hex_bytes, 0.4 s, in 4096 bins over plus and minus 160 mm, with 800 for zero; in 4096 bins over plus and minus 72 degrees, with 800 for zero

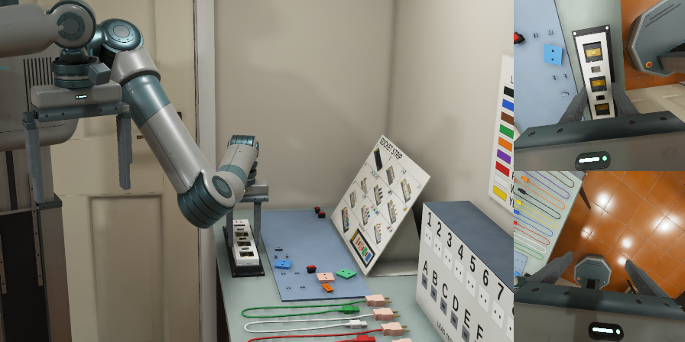R -276 369 1098, 0 100 0, -87 0 -49, 128. L -32 760 1813, 0 100 1, -99 0 -11, 57. Base. Camera 803, 0 30 96, 100 -1 0

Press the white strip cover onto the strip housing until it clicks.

8008008008008008000007FC80C7FE8008068006F2800800800
